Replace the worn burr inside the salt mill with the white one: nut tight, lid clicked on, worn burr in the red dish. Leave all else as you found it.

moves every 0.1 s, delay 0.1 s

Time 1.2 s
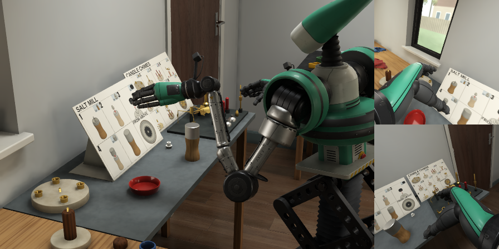C522 R563674764416550477466487593096t515488623i521606624m504606625r487607622l472604602e682696733 L469643677446554565584524549096t515512623i521394624m504394625r487393622l472396602e541696618

hold
R500496500e497500495 L500496499e504501510
R501488500e492497488 L501488499e512499527
R501479500e489491484 L501479499e518491537
R501475499e488486484 L501474499e519483538
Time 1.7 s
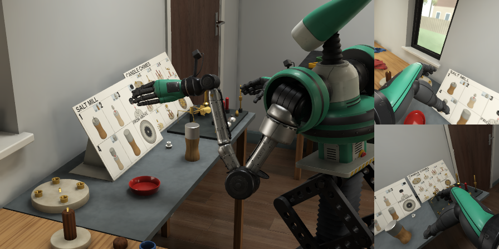C522 R563670764416550477466487593096t515488623i521606624m504606625r487607622l472604602e681696731 L469640676447554565584524549096t515512623i521394624m504394625r487393622l472396602e543696623

R500474499e489484486 L501474499e518480536
R500477500500500500500e490484487 L500478500e519479533
R499484501e493484486 L498484501e522480528
R499493501e495489486 Le523485525
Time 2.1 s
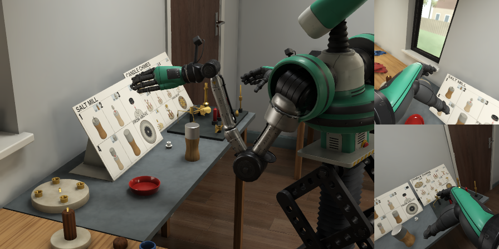C522 R563659764416550477466486593096t515488623i521606624m504606625r487607622l472604602e676690725 L469629676447553566584524549096t515512623i521394624m504394625r487393622l472396602e550687639

Re496497491 Le516494518
hold
hold
hold
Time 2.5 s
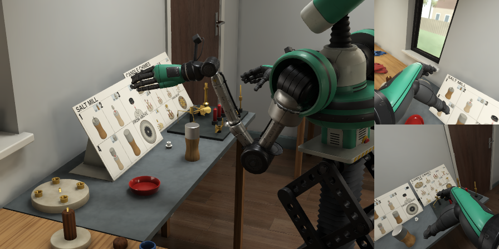C522 R563659764416550477466487593096t515488623i521606624m504606625r487607622l472604602e674687721 L469629676447554565584524549096t515512623i521394624m504394625r487393622l472396602e557684646

L500499500
B503499497
B511495488
B521491477
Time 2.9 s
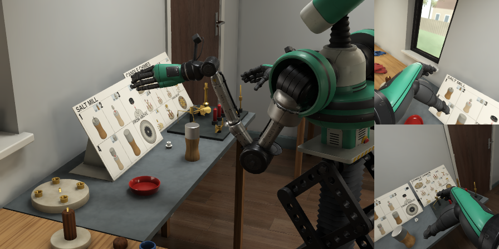C522 R563658765416550478467486593096t515488623i521606624m504606625r487607622l472604602e674687721 L469628678447553566584524548096t515512623i521394624m504394625r487393622l472396602e556684647

B529487468
B532485463
B532485463
B528488468
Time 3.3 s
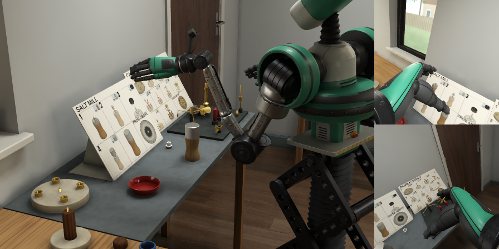C522 R568659784414550486476487596096t515488623i521606624m504606625r487607622l472604602e675687728 L466629707454554570589524540096t515512623i521394624m504394625r487393622l472396602e551684664

B520491477
B510496488
hold
hold
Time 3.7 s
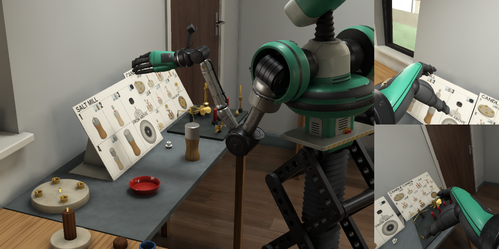C522 R573659795414550490482487597096t515488623i521606624m504606625r487607622l472604602e676687733 L466629723458554573591524535096t515512623i521394624m504394625r487393622l472396602e548684678

hold
hold
hold
R500500500
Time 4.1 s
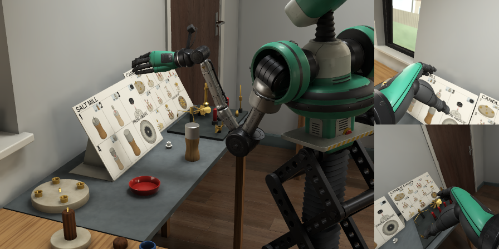C522 R573658794414550491482487597096t515488623i521606624m504606625r487607622l472604602e676687733 L466628722458554573591524535096t515512623i521394624m504394625r487393622l472396602e548684678

hold
hold
hold
hold
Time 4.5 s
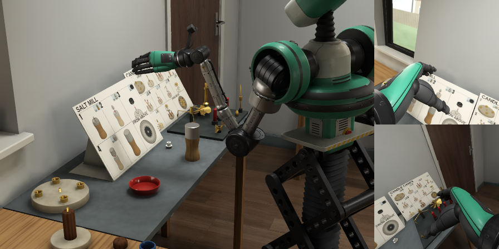C522 R573658793414550491482486597096t515488623i521606624m504606625r487607622l472604602e676687733 L466628722458554573591524535096t515512623i521394624m504394625r487393622l472396602e548684678

hold
Li501500500m501500500r500516501l500505502
Li502500500r500543492l502529507
Li502500500m502500500r502561465l506557491
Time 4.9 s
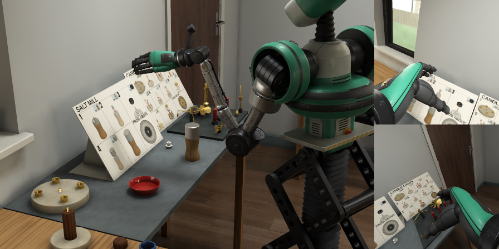C522 R573658794414550491482487597096t515488623i521606624m504606625r487607622l472604602e676687733 L466628722458554573591524535096t515512623i522395624m505394625r487405623l472400604e548684678

Lr503545448l507557463
Ll504530455
Ll500506469
Ll500499488
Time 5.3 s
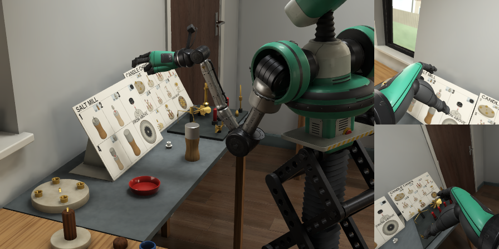C522 R573658794414550491482487597096t515488623i521606624m504606625r487607622l472604602e676687733 L466628722458554573591524535096t515512623i523394624m506394625r490460573l479463572e548684678

R500500499t500501501i500499501m500498500r500498500l500499501 Lt500499500i500505501m500502500r500500496l501499496
R495505493500498501500t500505501i500495501m500495500r500495500l500497502 L502501500498503502500t500495501i500508501m500505500e497503488
R489512484500496503500t500505501i500495501m500495500r500495500 L504504501496506504500i500507501m500505500e493506473
R483520474499494504500t500507501i500494501m500495500r500495500l500497501 L506506501494510506500t500493501m500505500e491507462
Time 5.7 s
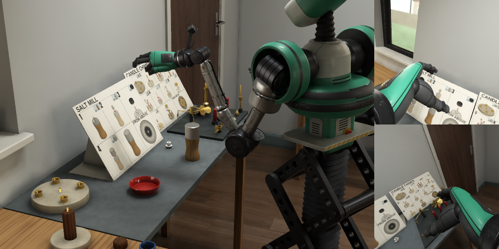C522 R572659793413549490481486597096t515490624i521603625m504604625r488604622l472603603e676687732 L467629722458554573591525533096t515510623i523400625m506396625r490460567l479461560e547684676

R479524467499492506500i500496500m500495500r500495500l500497502 L508508501493513508500t500496501i501500500m500501500e492506456
R476526464499491506500t500508501i500497500m500498500l500497502 L508508501492515509500t500492501i500503500m500503500r500500499l500500499e493503454
R475527465499491506500t500501500i500500499m500499500r500499500l500503498 L509509502492515509500t500499500i500500499m500501500l500501500e495501459
R474527467498491506500t500499500m500499500l500498501 L509509503492515508500t500497500i500501500m500503500e499500467
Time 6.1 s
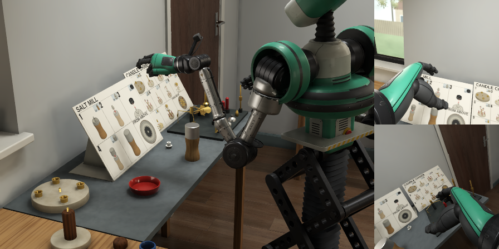C522 R563669779412542480471486595084t515498625i521597625m504598625r488598622l472599605e678688724 L470632723465557574592538514086t515503625i524404626m506400625r490460566l479461559e544686659

R473529469497491506500 L509509502492514508500t500502499i500499500
R471528470496492506500i500500501 L508508502492514509500
R469528471494492506500 L508509502492515509500
R467528473494492505500 L508510502492515508500t500501500l500499500
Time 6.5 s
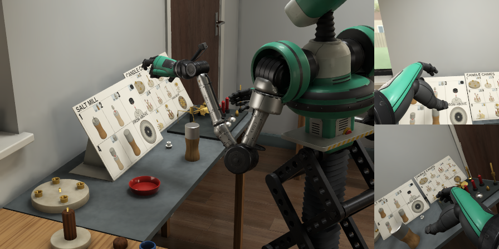C522 R550682763412532465460487591085t515497625i521598625m504597625r488598622l472597606e677688722 L474637724474563573585551486084t515503624i523404625m506403625r490460566l479462560e543686646

R467529475494492505500i500499500 L509510503492514508500
R466528475493493505500 L509509503492514509500
R466529476493493505500 L509509503491515509500
R467528477494492505500 L509509502491515508500r500500501
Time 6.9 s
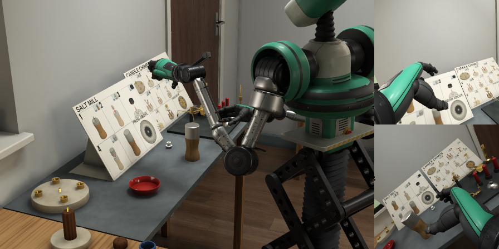C522 R535694751414521453451492587085t515497625i521596626m504597625r488598622l472597606e670689729 L479641725481569570572558462085t515503624i523404625m506403625r490460566l479461560e542683635

R470529480494493504500 L509508502492514508500
R476526485495494503500 L510508503492514509500
R482521490496496502500 L510509503492515509500
R490513496498498501500 L511510503492515508500
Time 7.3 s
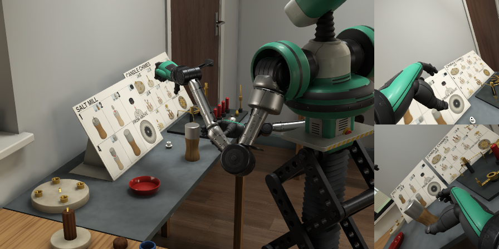C522 R523705742418511443443495582085t515497625i521596626m504597625r488598622l472597606e660686746 L483645726486576564554560441085t515503624i523404625m506403625r490460566l479461560e539679627

L512511503492514508500
L514512503492514508500
L515512503492515509500
L515512503492515509500
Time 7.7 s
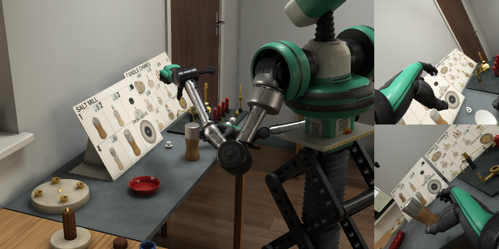C522 R522707741419510442442495581085t515497625i521596626m504597625r488598622l472597606e656684750 L488651727489581557532557425085t515503624i523404625m506403625r490460566l479461560e535674621

L515513503492514508500
L515513503492514508500
L516513504492515508500
L515512504492515508500
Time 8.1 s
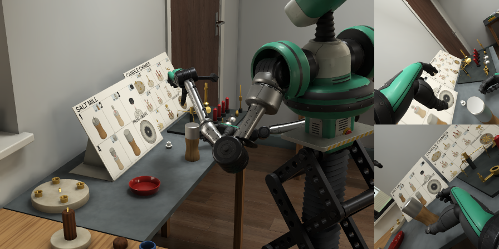C522 R522707742419510442442496581085t515497625i521596626m504597625r488598622l472597606e656684750 L494656728489586550511551415085t515503624i523404625m506403625r490460566l479461560e532670618

L515512503492515509500
L514513503492514509500
L513514503492514508500
L511515502492515508500
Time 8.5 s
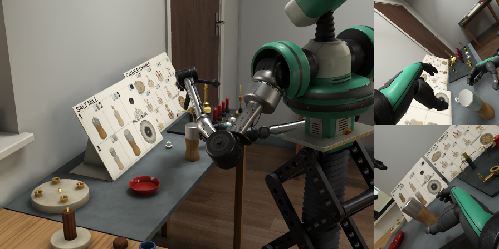C522 R522707742419510442442496581085t515497625i521596626m504597625r488598622l472597606e656684750 L501662729487590541483539409085t515503624i523404625m506403625r490460566l479461560e527665617

L509515502492515508500
L508516503492514509500
L508517502492514509500
L506517501492514508500
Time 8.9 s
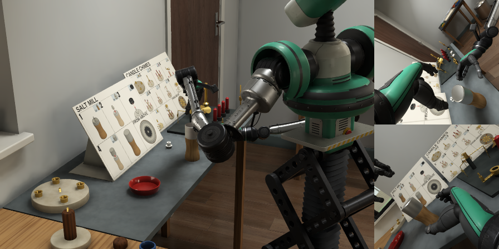C522 R522707742419510442442496581085t515497625i521596626m504597625r488598622l472597606e656684750 L504670730483593533459524412085t515503624i523404625m506403625r490460566l479461560e521660618

L504518501492514508500
L502516501493513507500
L501513501495510506500
L501508501497506504500
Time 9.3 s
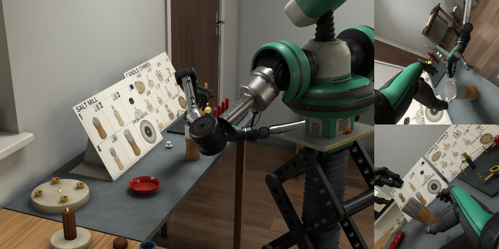C522 R522707742419510442442496581085t515497625i521596626m504597625r488598622l472597606e656684750 L506677730478594526440509420085t515503624i523404625m506403625r490460566l479461560e515655620

L501503500
hold
hold
hold
R492502494t500503500i500496500m500495500r500496500l500496502 L498508500t500495500i500504500m500505500
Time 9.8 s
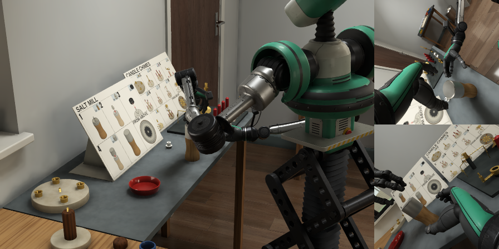C522 R522707742419510442442496581085t515497625i521596626m504597625r488598622l472597606e656684750 L506678730477594525438506422085t515503624i523404625m506403625r490460566l479461560e514654621

R482503487t500504500r500495500 L497516499t500494500i500505500
R473504479i500496500m500495500r500495500l500496502 L496522499t500495500i500505500m500505500
R469505476t500503500i500496500m500495500r500495500l501496501 L496523499t500495500i500505500m500505500
R470504477t500503500i500496500m500495500r500495500l501495501 L497521499t500495500i500505500m500505500
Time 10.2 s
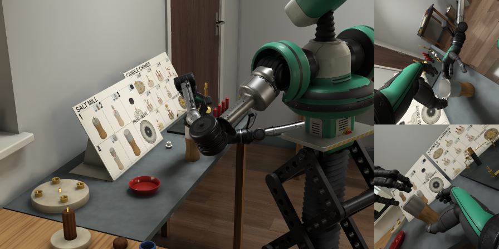C522 R515708737419510442442496581077t515501625i521592626m504592625r488593622l472593608e649686746 L505684729477594525438506422074t515498624i523409625m506408625r490460566l479461560e516656620

R473502481t500503500i500496500m500495500r500495500l500495500 L499517500t500495500i500505500m500505500
R476501483t500503500i500496500m500495500r500495500l499499499 L501511500t500495500i500505500m500505500
R479500484t500503500i500496500m500495500r500495500l499501499 L500506500t500495500i500505500m500505500
R483500487t500503500i500496500m500495500r500495500l499503498 Lt500495500i500505500m500505500
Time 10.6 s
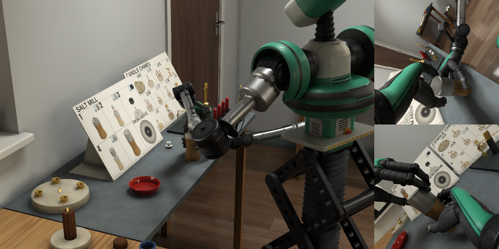C522 R503710728419510442442495581067t515504625i521587626m504586625r488587622l474583611e636685740 L504692729477594525438506422062t515492624i523415625m506415625r490460566l479461560e518658620

R487500491t500503500i500496500m500495500r500495500l499503498 Lt500496500i500505500m500505500
R493500495t500503500i500496500m500495500r500495500l499508498e492497501 Lt500496500i500505500m500505500
R498500498t500504500i500495500m500495500r500495500e497498504 Lt500501500i500505500m500505500
Rt500504500i500495500m500495500r500495500 Lt499500500i501500500m501500500
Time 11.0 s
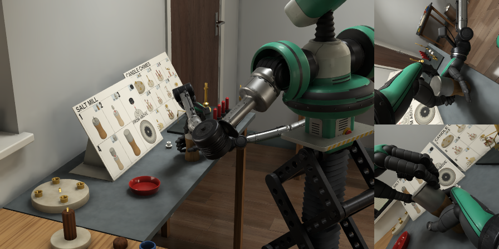C522 R497710724419510442442495581058t515508625i521582626m504579625r488580622l473585610e630684737 L504693729477594525438506422052t515488624i523421625m506421625r490460566l479461560e518658620

Rt500504500i500495500m500495500r500495500 Lt501482498i500508499m500507498r500499498l500500499
Rt500504500i500494500m500495500r500495500 Lt503463491i499516497m500515495r500500497l500500497
Rt500504500i500494500m500495500r500495500e499498505 Lt505452483i497524494m499523492r500500497
Rt500505500i500494500m500495500r500495500 Lr500500497l501499497
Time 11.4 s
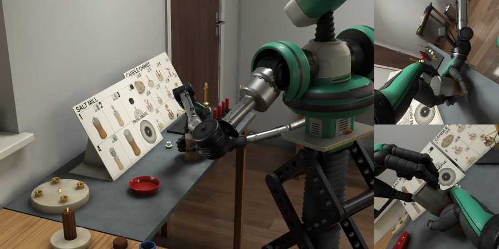C522 R497710724419510442442495581046t515513625i521575626m504573625r488574622l473591609e630683738 L504693729477594525438505422049t515485624i524422625m506422625r490460565l479460558e518658620

Rt500505500i500494500m500495500r500495500 Lt505453483i497527494m499525492r500500497
Rt500505500i500494500m500495500r500495500 Lr500500497l501499498
Rt500505500i500494500m500495500r500495500e499498505 Lt505453482i498527493r500500497l500500498
Rt500505500i500494500m500495500r500495500
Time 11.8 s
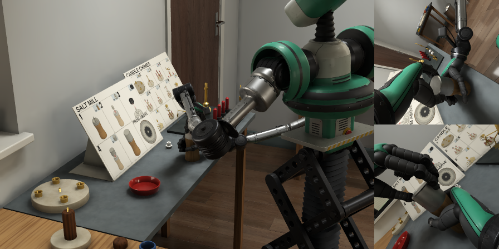C522 R497710724419510442442496581033t515518625i521567626m504566625r488567622l473591609e629683739 L504693729477594525438505422047t515485624i524422626m505423625r490460561l479459555e518658620

Rt500506500i500499500m500495500r500495500 Lr500499497l500500498
R500500499t499506500m500495500r500495500e498498504
Rt499500500m500495500r500495500e498497505 Li497526493l500499498
Rm500495500r500495500 Lr499499499
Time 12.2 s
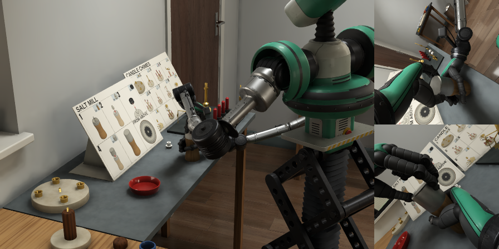C522 R497710724419510442442496581024t516523625i521564626m504561625r488562622l472591609e629682741 L504693729477594525438505422047t515485624i524423626m506423625r491459558l479459553e518658620

Rm500495500r500495500
Rm500495500r500495500e498498505
Rt501510498i500494499m500498499r500498500 Lr500499499
Rt502524493i500487496m500496497l500499500
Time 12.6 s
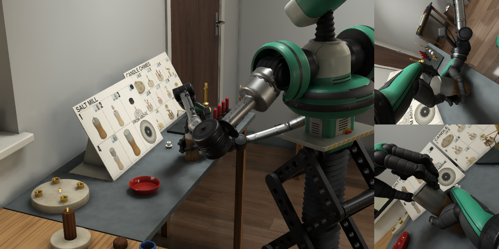C522 R497710724419510442442496581022t515523625i521565626m504554626r488555622l472590609e628681743 L504693729477594525438505422047t515485624i524423626m506423625r490458557l478458552e518658620

Rt503528491i500485495m500496497e498498504
Rt502525491i499486495m500496497l500498500
R499499500t502525491i499486495m500496498l500497501
Rt503527489i499484494m500497498l500497501
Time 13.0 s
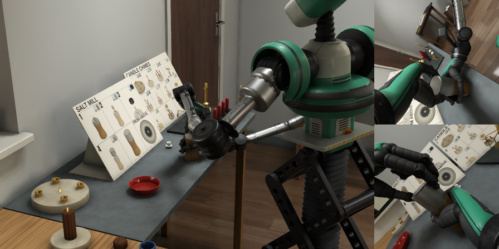C522 R497710723419510442442496581005t515534622i521559623m504549622r488554622l472589609e628681744 L504692729477594525438505422047t515485624i524422626m506423625r490458556l478458551e518658620

Rt504530486i499482493m500497498
Rt505533484i499481493m500497499
Ri500483494
hold
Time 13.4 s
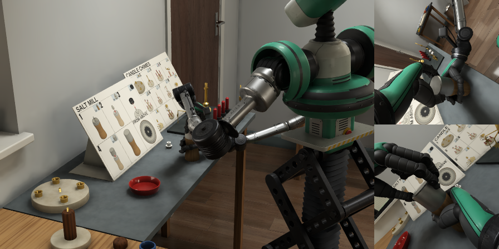C522 R497710723419510443442496581000t515536620i518557622m504545620r488554622l472586610e628681744 L504693729477594525438505422047t515485625i524422626m505423625r490458556l478458551e518658620

hold
Rm501499499r500494497l500499500
hold
hold
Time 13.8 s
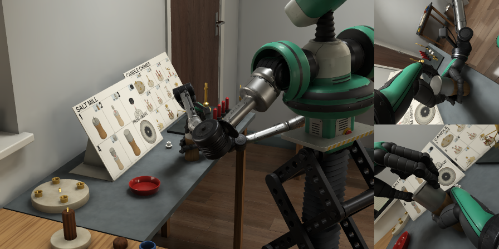C522 R497710723419510443442496581000t515536620i521557622m504545620r488553621l472586610e628681744 L504692729477594525438505422047t516485625i524422626m505424625r490458556l478458551e518658620

hold
hold
hold
R501498501t504530486i499484494r501498499
hold
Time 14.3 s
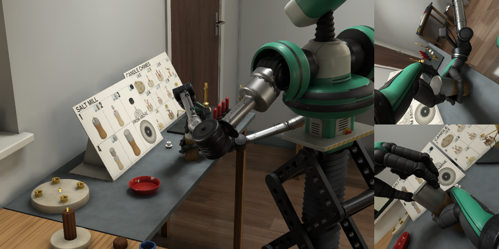C522 R497710723419510443442496581000t515536620i521557622m505545620r488551620l472585610e627681744 L504692729477594525438506422047t516485625i524422626m505424625r490458556l478458551e518658620

R500499500
R500499500
L500499500
L500496500
L500493500
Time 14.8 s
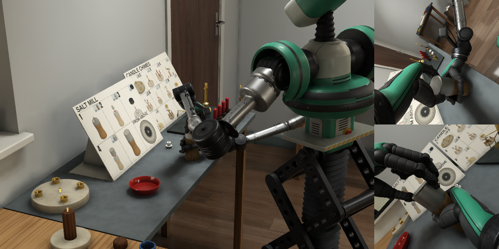C522 R497710723419510443442496581000t514536620i520557622m505545620r488551620l472585610e628681744 L504692729477594525438506422047t516485625i524422626m505424625r490458556l478458551e518658620

L501490500
L501486500
Rt505529487i500485496m500498499 L501481499
L500475496500502500500
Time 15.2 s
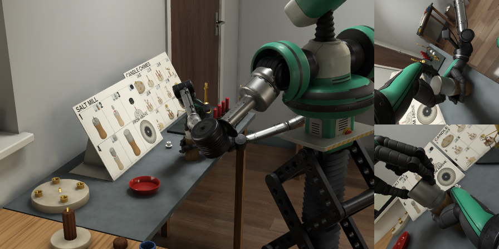C522 R497710723419510443442496581000t515536620i520557622m505545620r488551620l472585610e628681744 L504690729477594525438506422047t516485625i524422626m505424625r490458556l478458551e517657620

L499468490500506500500
L497473479500510500500
L496487468499514500500
Rt504529488i501482494m500498498r500499500l500501500 L495503460499517500500
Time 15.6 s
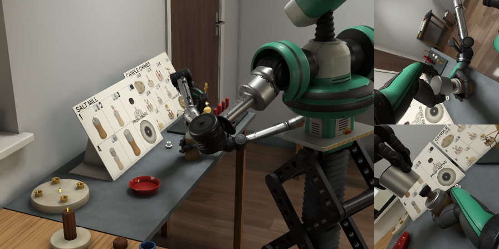C522 R497710723419510442442496581001t515536620i519559623m505544620r488551620l472585610e628680744 L503677725479594528432506427047t516485625i524422626m505424625r490458556l478458551e515653618

L494513456499518499500
L494521459499518499500
Rt505530487i498484494m499500500l499500500 L495527467499518500500
L497534479499517500500
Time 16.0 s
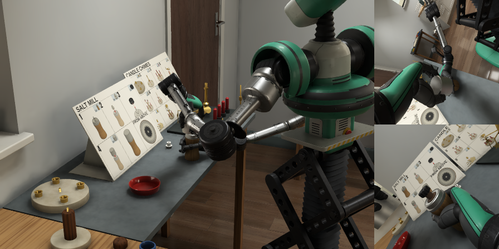C522 R497710723419510442442495581001t515535621i523558623m505544619r488552621l473588609e628680744 L501681708487594532415506447047t516485625i524422626m505424625r490458556l478458551e523656611

L499542491499518500500
Rt505529488r500497498 L499547498500518500500
L499548500500518500500
L500544500500515500500
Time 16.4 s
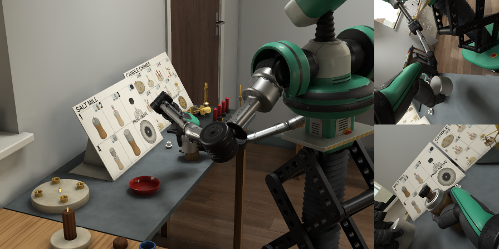C522 R497710723419510442442496581000t515536621i522557622m504545620r488552621l472588609e628681744 L500696702494594534405506468047t516485625i524422626m505424625r490458556l478458551e522657613

Rm501498499r500499500l500499500 L501538500500512500500
L501529500500507500500
Rm500499500 L500519500t503452482m500523492r500499500
L500510500
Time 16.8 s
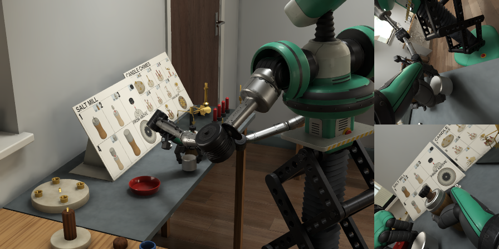C522 R497710723419510442442496581000t515536621i522557622m505544620r488552620l472588609e628681744 L500714702502594534401506488047t516485625i524422626m505424625r490458556l478458551e521661619

Ri498486496m500498499r500497499 L501504500
hold
hold
L500501500500501500500
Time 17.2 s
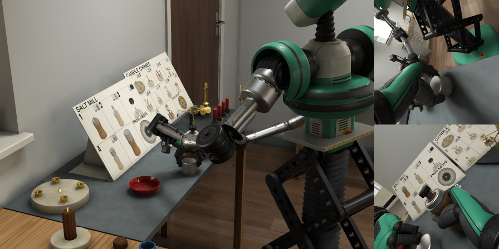C522 R497709723419510442442495581000t515536621i521559623m505544620r488552620l472587609e628680744 L500718702502594534401506489047t514485624i524423625m506423625r490457556l478458551e521661620

hold
hold
Rt505528488i499484494m500498498 L500500500t503463489i497520495m500518494
Lt501487498i499507499m500506499
Lt500501500i500499500m500499500
